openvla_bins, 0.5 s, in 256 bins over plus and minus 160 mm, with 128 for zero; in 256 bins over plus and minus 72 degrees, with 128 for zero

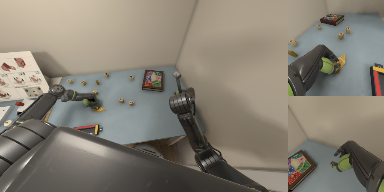R 192 -21 552, -17 -5 98, 97 -21 15, 12, tips 15 28 124, 15 66 126, 6 44 75, -10 40 66, -21 40 59. L -314 74 661, 34 78 53, -71 58 -39, 0, tips 16 -35 124, 17 -56 126, 6 -44 68, -10 -40 61, -21 -40 54. Base. Camera 609, 0 -56 -83

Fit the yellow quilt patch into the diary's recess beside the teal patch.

128 128 128 128 128 128 31 128 128 128 128 128 128 128 128 128 128 128 128 128 128 128 152 89 99 128 115 109 0 128 134 131 127 122 131 128 127 126 128 127 126 127 127 126 128 128 128
